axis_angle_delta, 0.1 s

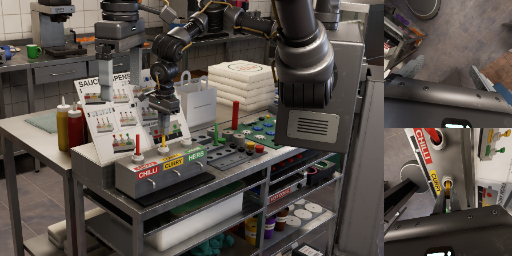R 539 -139 192, 0 -1 -100, 87 -49 1, 11. L 385 501 523, 0 0 -100, 0 100 0, 110. Base. Camera 23 1252 746, 27 -90 -34, -95 -30 3

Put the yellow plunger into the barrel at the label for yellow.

right position: 0.0 0.0 0.0; rotation: -0.51 0.86 0.01 0.6; gripper: 2.9
left position: 0.2 0.0 0.0; rotation: 0.58 0.67 -0.46 0.1
base: 0.0 0.0 0.0
